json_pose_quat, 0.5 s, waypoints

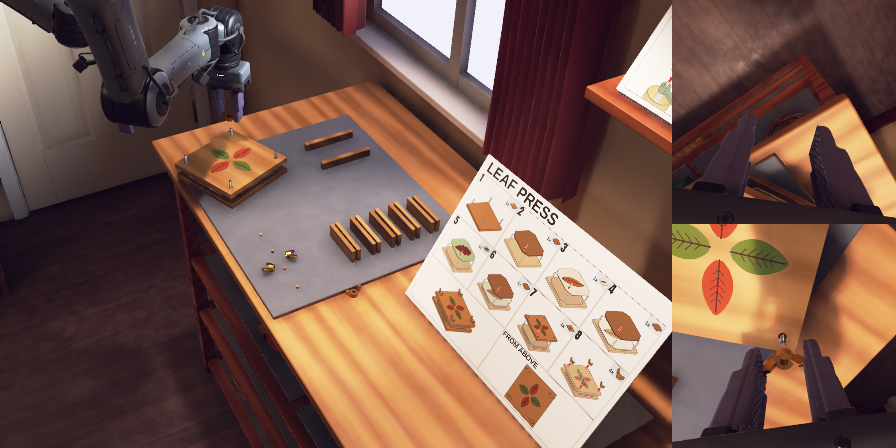R 318 98 106, -1 0 -100, -75 67 1, 32. L 117 151 108, 0 0 -100, 65 76 0, 46. Base. Camera -77 -1310 1024, 32 69 -65, 91 -42 1
{"right": {"position": [0.318, 0.098, 0.106], "rotation": [0.003, 0.409, -0.913, -0.003], "gripper": 0.032}, "left": {"position": [0.117, 0.151, 0.108], "rotation": [0.001, -0.348, -0.937, 0.000], "gripper": 0.046}, "base": [0.000, 0.000, 0.000]}

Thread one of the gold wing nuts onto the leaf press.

{"right": {"position": [0.319, 0.096, 0.096], "rotation": [0.004, 0.407, -0.914, -0.003], "gripper": 0.001}, "left": {"position": [0.117, 0.152, 0.109]}}
